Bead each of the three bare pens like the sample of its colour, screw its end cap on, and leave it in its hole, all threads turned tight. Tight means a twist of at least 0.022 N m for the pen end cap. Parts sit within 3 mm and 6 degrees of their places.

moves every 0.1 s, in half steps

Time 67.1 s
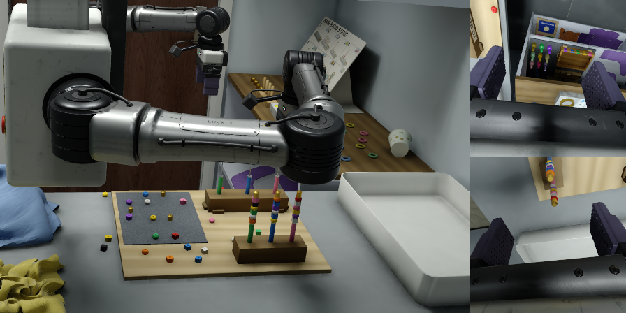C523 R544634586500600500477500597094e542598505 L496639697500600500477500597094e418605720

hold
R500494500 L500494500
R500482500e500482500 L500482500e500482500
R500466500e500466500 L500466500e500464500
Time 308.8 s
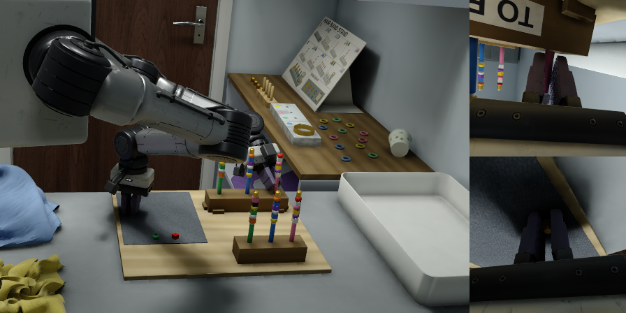C523 R457700624500600500402500519011e509622569 L547686651544559432584500554012e449633680

hold
hold
hold
hold
R504480501500496500496 L500500500500500500495
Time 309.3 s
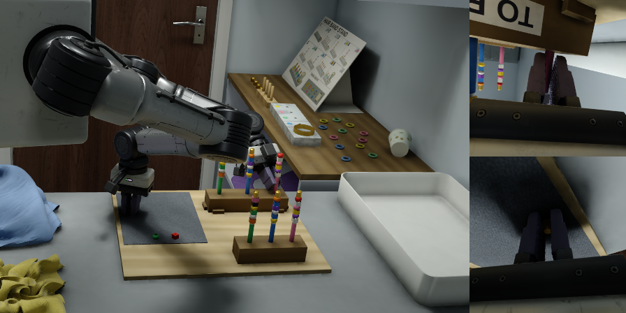C523 R457699624500600500402500519011e509622569 L547686651544558432584500554010e449633680

R514456503500488500504 L500500500500500500495
R538438512500466500500 L500500500500500500495
R561428519500442500500
R572424524500432500500
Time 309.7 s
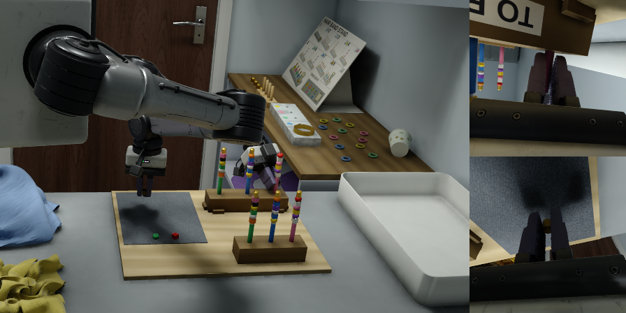C523 R465688626500600500400500495011e514612568 L547686651544558432584500554010e449633680

R577426523500430500500
R579428524500430500500e530426487
R579428524500430500500 L500500500
R578428526500430500500
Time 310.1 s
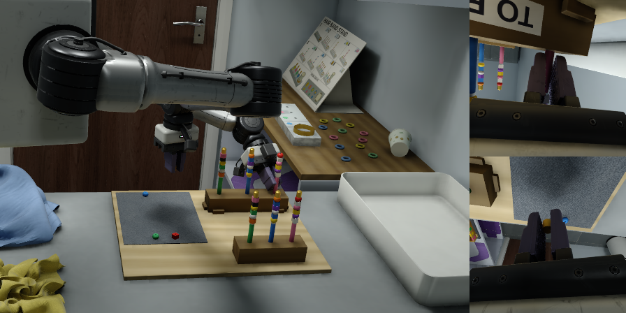C523 R483670631500600500420500441011e521596565 L547686651544558432584500554010e449633680

R578430526500430500500
R580432526500430498500
R583438525500430498500
R588450526500430500500
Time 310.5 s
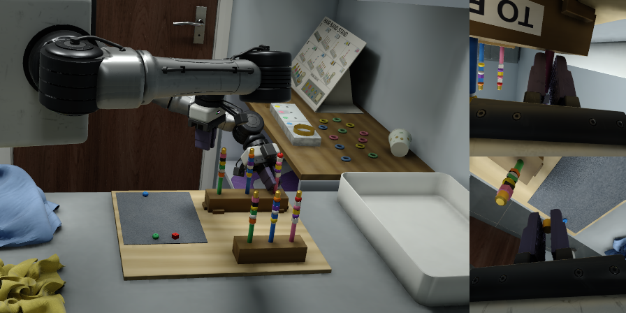C523 R499657636500600500454500411011e524587562 L547686651544558432584500554010e449633680

R596466530500430500500e502486500
R601484531500428498500e496496509 Le501496502
R603494534500428498500e489510518
R603502532500430498500e483514527
